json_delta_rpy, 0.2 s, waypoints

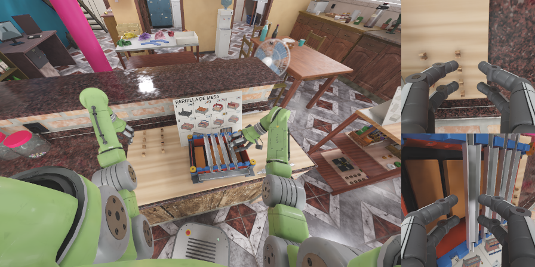R 523 -89 1075, -19 60 -78, -23 74 63, 28, tips 19 -22 147, 18 22 146, -18 22 146, -18 -22 147. L 440 464 1114, 0 0 -100, -29 96 0, 29, tips 19 22 147, 18 -22 147, -18 -22 147, -18 23 146. Base. Camera 109 14 1669, 62 11 -78, 17 -99 0

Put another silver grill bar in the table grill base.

{"right": {"position": {"x": 3.4, "y": -11.0, "z": 16.3}, "rotation": {"roll": 0.0, "pitch": 0.1, "yaw": -0.5}, "grip": 0.22, "thumb": {"thumb_x": 0.0, "thumb_y": 0.1, "thumb_z": 0.1}, "index": {"index_x": 0.0, "index_y": 0.4, "index_z": 0.0}, "middle": {"middle_x": 0.0, "middle_y": 0.3, "middle_z": 0.0}, "ring": {"ring_x": 0.0, "ring_y": -0.6, "ring_z": -0.3}}, "left": {"position": {"x": -0.3, "y": -0.2, "z": 0.2}, "grip": 0.22, "thumb": {"thumb_x": 0.0, "thumb_y": 0.2, "thumb_z": 0.1}, "index": {"index_x": 0.0, "index_y": 0.1, "index_z": 0.1}, "middle": {"middle_x": 0.0, "middle_y": 0.1, "middle_z": 0.1}, "ring": {"ring_x": 0.0, "ring_y": -0.7, "ring_z": -0.1}}, "base": {"forward": 0.0, "left": 0.1, "turn_left": 0.0}}
